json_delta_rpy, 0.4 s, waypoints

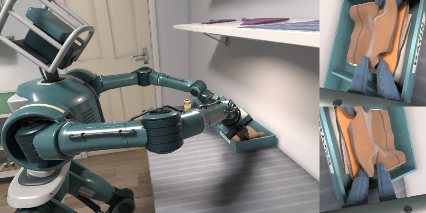R 694 -54 61, 58 35 -74, 78 3 62, 15. L 692 51 60, 59 -38 -71, -78 -4 -63, 15. Base. Camera 303 -709 498, 10 92 -39, 99 -13 -7

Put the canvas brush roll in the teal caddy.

{"right": {"position": {"x": -46.6, "y": -3.7, "z": 64.1}, "rotation": {"roll": -0.6, "pitch": -0.1, "yaw": -0.5}}, "left": {"position": {"x": -45.5, "y": 0.8, "z": 65.1}, "rotation": {"roll": 0.9, "pitch": 0.1, "yaw": 0.6}}}
